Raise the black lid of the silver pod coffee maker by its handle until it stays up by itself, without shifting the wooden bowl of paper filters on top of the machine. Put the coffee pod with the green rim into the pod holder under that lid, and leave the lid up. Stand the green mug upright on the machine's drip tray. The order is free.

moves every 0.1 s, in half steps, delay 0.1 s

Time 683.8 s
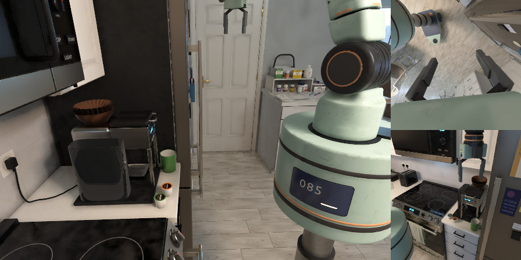C522 R545496512500600500427500569080e587422429

hold
R490508497503498502500
R472522493509496505500
R446544486515490510500
R422562480522486514496
R404578474528480520500
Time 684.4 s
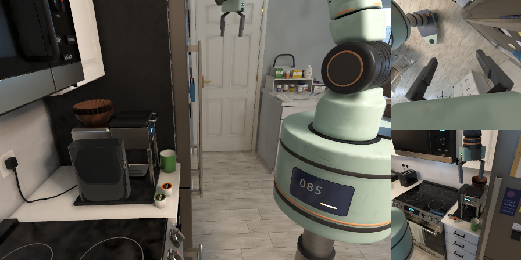C522 R540500511497600505426494566076e587422427

R396584472531478522487
R394588468533476523500
R394590468531476522486
R393592466530472524500
R394594464529472523485
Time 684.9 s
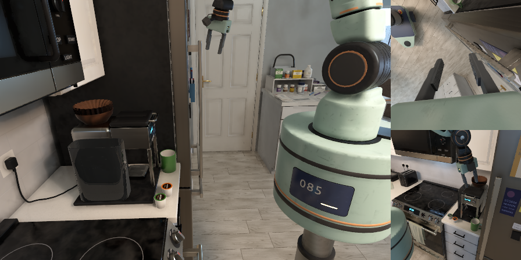C522 R519517505481595523419471551049e585421423

R396594461528470524500
R397596459525468525494
R401598456521466528500
R403600455518464529500
R410602457513464530500
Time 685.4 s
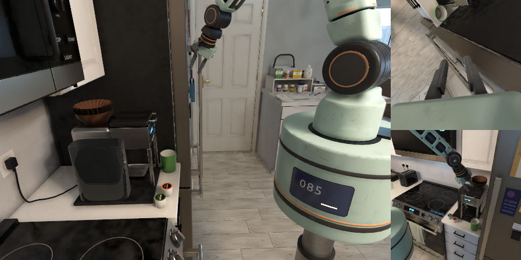C522 R497538496457584532418449524030e577425431

R413600454508464532500
R419594453501464535500
R423588453496464537500
R431580455493466537500
R437572456490466538500
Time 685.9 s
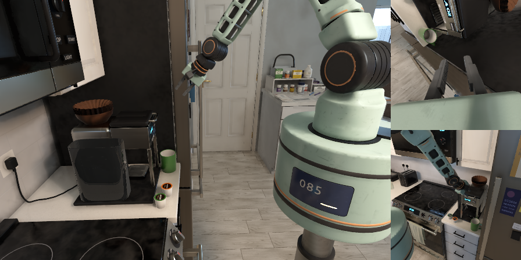C522 R482556487435573522426433505030e578437453

R443564459488470539500
R450556463486472538500
R461544471485476535500
R470532479488482530500
R482520488493488521500
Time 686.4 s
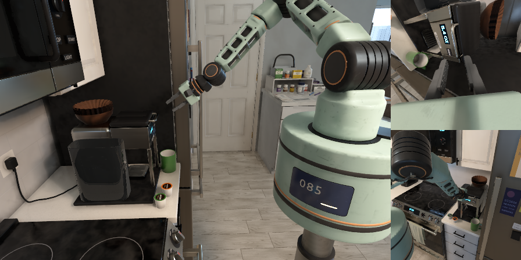C522 R471569479416555500445416498030e591472487

hold
R497506498
hold
hold
hold
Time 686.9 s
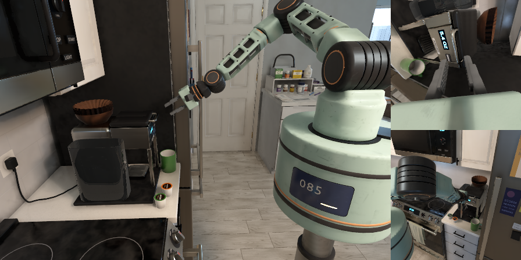C522 R470570478413550497450413498030e594480490

hold
R498500499
R484510500
R469520503
R452532503
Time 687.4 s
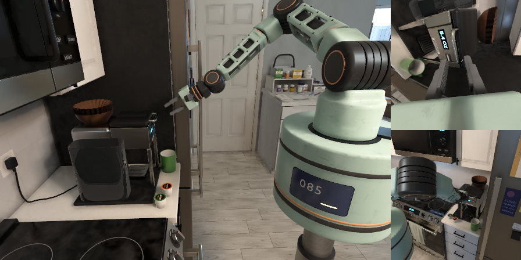C522 R469571479413550497450413498030e594480490

R444536501
R447534500
R454528500
R459524500
R463520500
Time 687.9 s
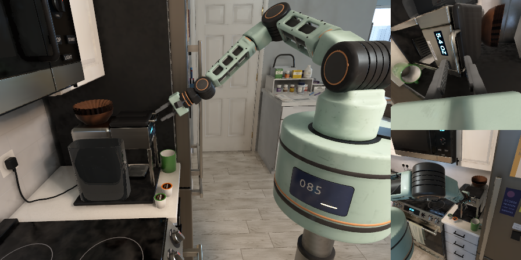C522 R459578479413550497450413498030e584487491

R475514500
hold
hold
R500500500500500500470
hold
hold
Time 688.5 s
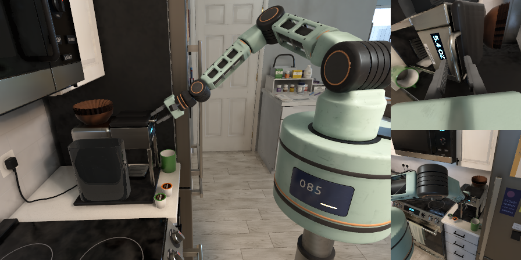C522 R455580479414550497450413498030e579489491

hold
hold
hold
hold
hold
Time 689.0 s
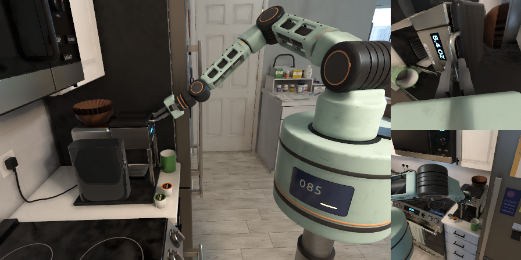C522 R454580479413550497450413498009e579489491

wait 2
R502480501499500497500
R500458500499500493500
R496434500500500491500
R488418500500500491500
R480418498501500489500
R473418499501500489500
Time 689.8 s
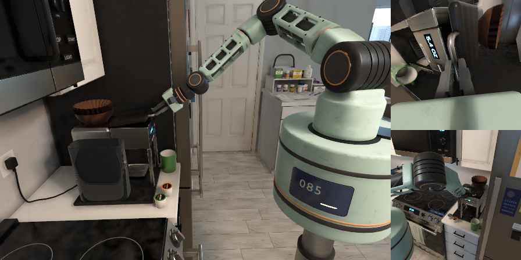C522 R454572479416554497446416498009e577479487

R466420499501500489500
R460422498501500489500
R453426499501500489500
R446430498500500488500
R441436499500500488500
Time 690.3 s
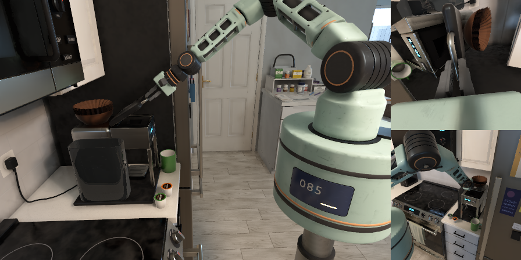C522 R448557479421561497439421498009e572464477

R436440499500500488500
R432446499501500489500
R429452497501500489500e438484452
R432460499500500491500e437492456
R440468496500500491518e445500463
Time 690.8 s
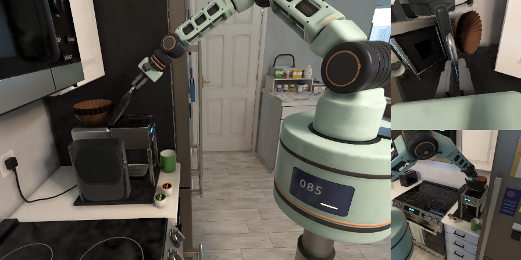C522 R436546478427568498432427498009e561458467

R458480497e464504478
Re481504489
hold
R499498502
hold
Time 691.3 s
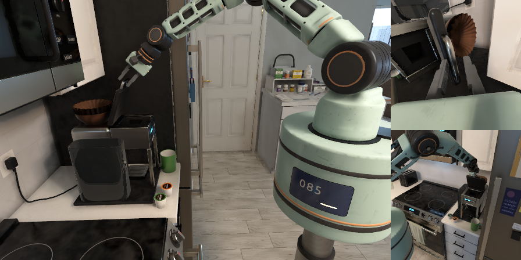C522 R428542478430571498429430498027e554458462

hold
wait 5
R502498501
hold
hold
R518484501
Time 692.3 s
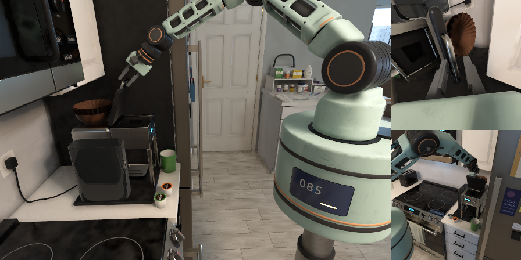C522 R428542478429571498429429498027e554458463

R534470501
R549466498496506500500
R558476491489514499500
R556498485482526499500
R555520480476534498500
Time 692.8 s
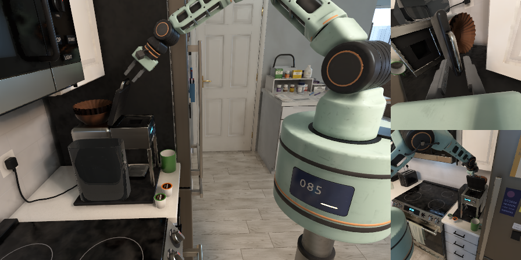C522 R435537478429571499429430503027e560453462

R555538476472540496500
R556546474472542496506
R555554471472542496500
R554560468472542496512
R556564465472542496500
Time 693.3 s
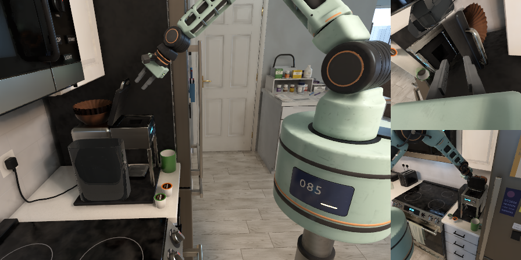C522 R446545472431573504433434535027e562446455

R556570465472542496517
R556574460471544498500
R555580459471544498506
R554588457471544498500
R550592455472542496506
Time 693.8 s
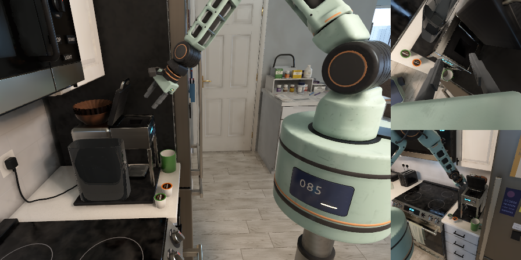C522 R458562464435575510449447568050e558444450

R550598452472542496500e467534514
R546604450472542496503
R544612449471542498500
R538616448471542498500
R531620444471542498500
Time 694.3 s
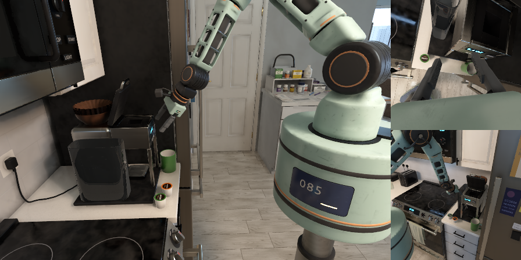C522 R466580456440579513469461587060e553451453

R524624445471544498500e444598540
R518628443473544499500e443612541
R512630445473544499500e445624541
R506630444473542499500e447632534
R503630442473542499500e451636530
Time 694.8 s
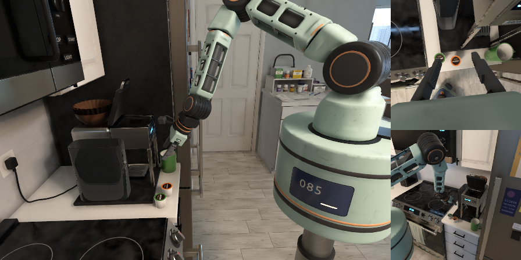C522 R470606445445582515496479598060e542471461

R503626442473542499500e457638524
R505620446473540499500e466636520
R507600454478534499500e476616514
R509576464484526500500e490590515
R507546474490516501500e495556509
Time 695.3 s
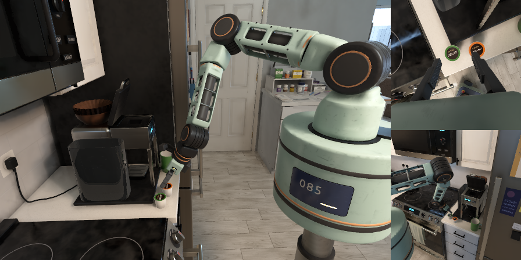C522 R471629434450585515523497597060e533497466

R505524487e496530503
Re499510502
hold
hold
hold
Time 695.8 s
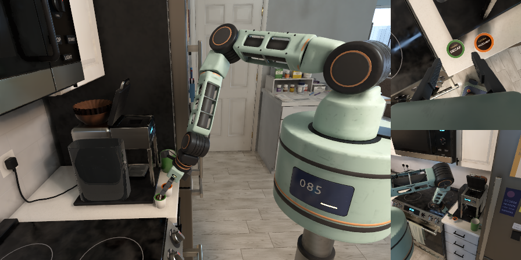C522 R472634432450585515528500596060e532505467

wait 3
R500498500
hold
hold
R488518500
R477538503
R469552506e483550489
R467554507e485554490
R471550507
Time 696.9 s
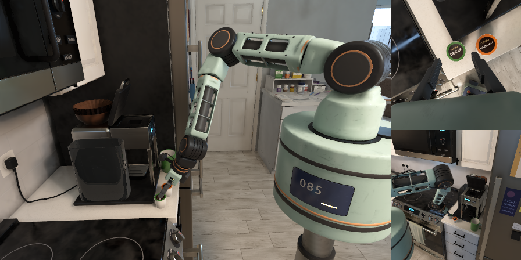C522 R469638432450585515528500596060e531509466

R476542507
R484530505
hold
hold
R501500503500500500483
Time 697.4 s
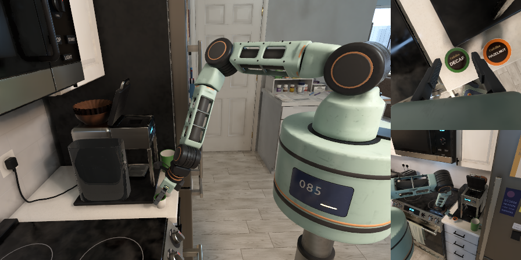C522 R464646433450586515528500596060e529516464

hold
hold
R500498500
hold
hold
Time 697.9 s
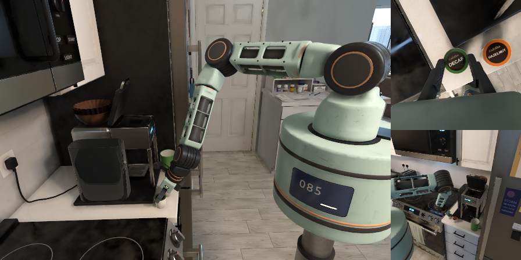C522 R464646433450586515528500596044e529516464

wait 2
R500478500
R500456500e503458502
R496428500497494501500e510432506
R490410501496488500500e517414507
R482392504493478501500e526392507
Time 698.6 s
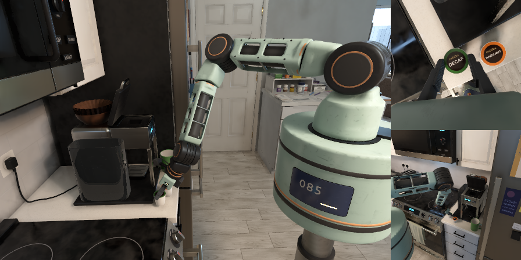C522 R464639433450585514527500596044e530508465

R475376504492472502500e530380500
R471366507494470503500e531370490
R470362509494472503500e529368477
R469362510496476503500e526366462
R468364512497480501500e522368448
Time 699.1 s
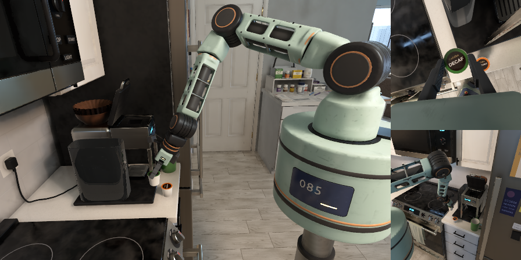C522 R459617434448585502511505599044e534488464

R469364515500484500500
R469364519500488500500
R469364524502492501500
R468364528503494499500
R467368539505496498500
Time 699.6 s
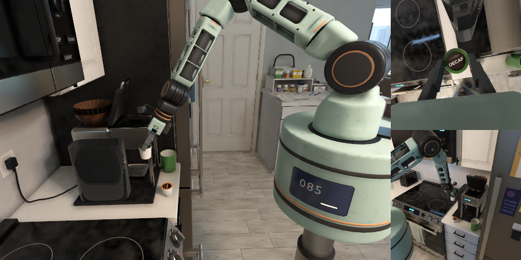C522 R453590437447585495500505600044e538462451

R466372550505496498500
R465390572505498498500
R464414594505498498500
R461454616
R461488625
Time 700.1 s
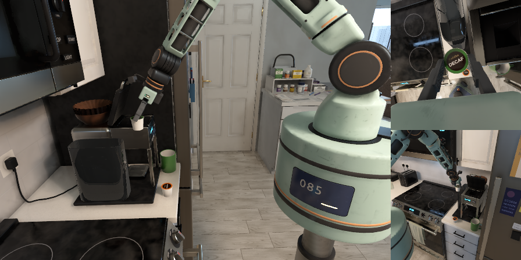C522 R446567448448585497497502600044e540447432

R460514626503500499500e467558539
R462526621e464566544
R468526599
R475522573
R485514544
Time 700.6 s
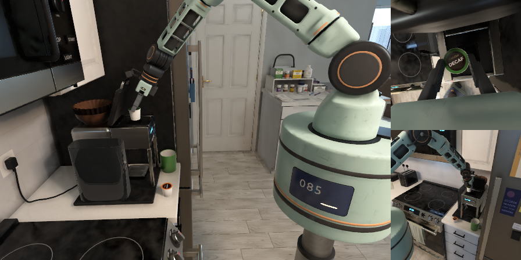C522 R438568472449586498497501600044e534457438

R493506526
hold
hold
hold
hold
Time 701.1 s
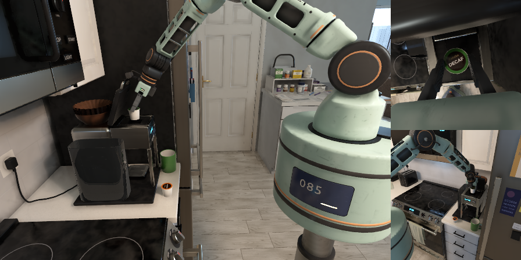C522 R436569478449586498497500600044e532461441

hold
R500518500
R500536500
R499550502
R499550502
R500546500
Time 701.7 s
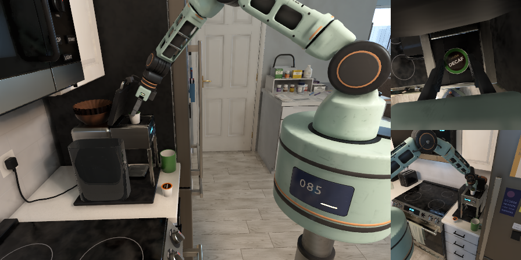C522 R436575478449586498497500600044e531463442

R501542498500500500508
R501530498
hold
R500506500
hold
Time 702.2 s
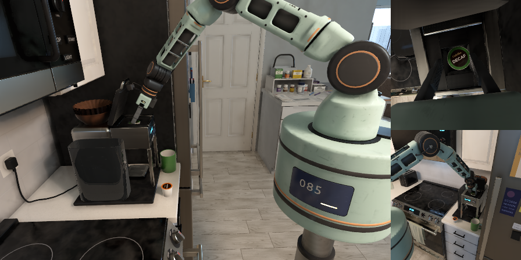C522 R436581478449586498497500600052e530468445

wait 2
R506480501
R516460500
R537440500502504501500
R561436497503510499508
R591448500508520498500
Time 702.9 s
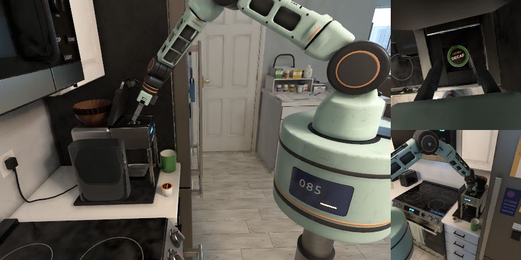C522 R438577478449586498497500600052e532464444

R615466502510530494520
R629492507514538496500
R627514514517542498517
R615544523520544502500
R598570529520542504500
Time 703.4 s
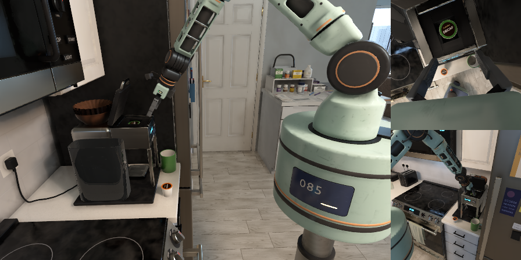C522 R459571479451586515517493598080e543448440

R576596536522540510500
R556612536521536516500
R535622536520532525500
R519624531517526530500e503650625
R510626528516522537500e500666615
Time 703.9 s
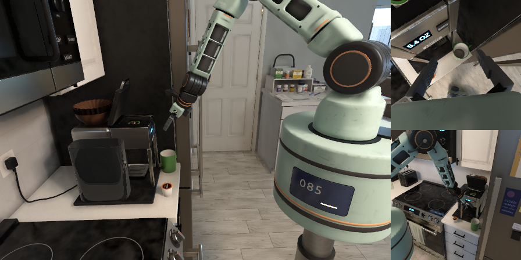C522 R474589486453579540543482588080e548459458

R505628524515520538500e501680601
R504628521513518542500e502692586
R503630515511516543500e507700570
R505626512510514544500
R507620508508512543500
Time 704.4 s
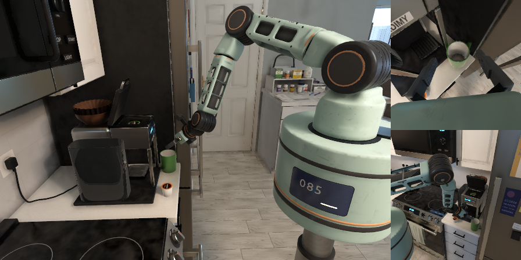C522 R475615491442560554560487579080e548494478

R509600505506510538500
R508576502504508530500
R506546501
R504524500
hold
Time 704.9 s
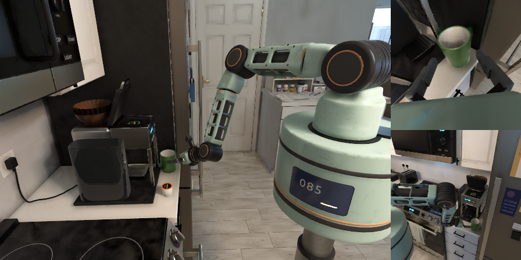C522 R477634492433543561567500574080e549524482

hold
hold
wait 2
R486508513e503510502
R472518526
R459526537
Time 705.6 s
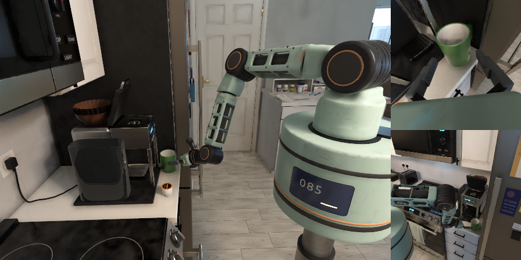C522 R476635492433542561567500574080e549525481

R457526540
R459524537
R466522532
R471518527
R473516524
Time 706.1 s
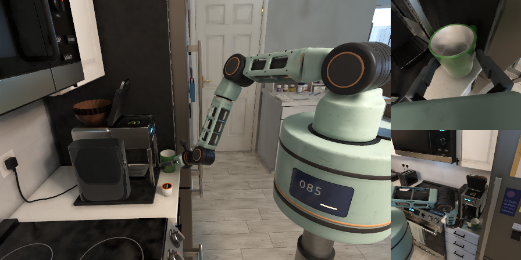C522 R468640499433542561567500574080e547530479

hold
R491506509
hold
R499500502500500500460
R500500500500500500460
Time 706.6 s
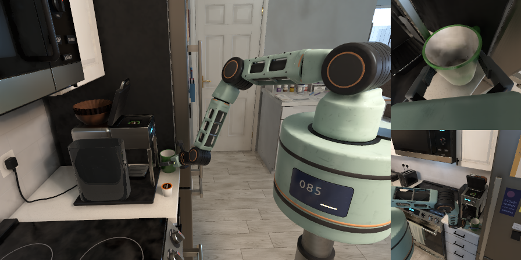C522 R465643502433542561567500574080e546533478

R500500500500500500460
hold
R500498500500500500490
R500498500500500500490e507504504
R500498500500500500490e507504504
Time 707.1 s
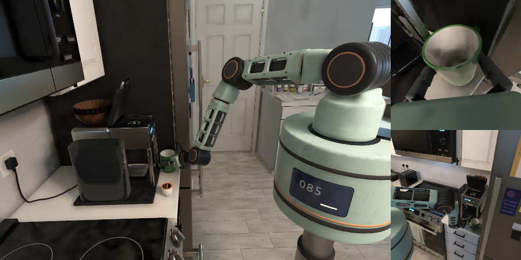C522 R465643502433543561567500574077e546533478

Re505504503
R502498501
hold
hold
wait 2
R506480494502496501500
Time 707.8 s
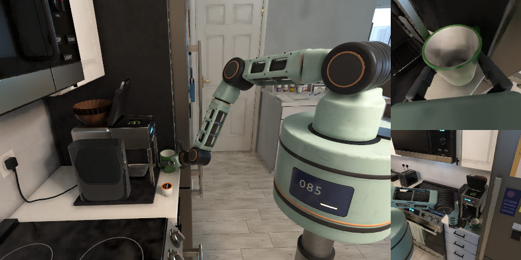C522 R465643502433543561567500574077e547533479

R510462485502490501500
R517448473502478501500
R521446462500468500500
R519456453500460500500
R517466450500456500500e537456525
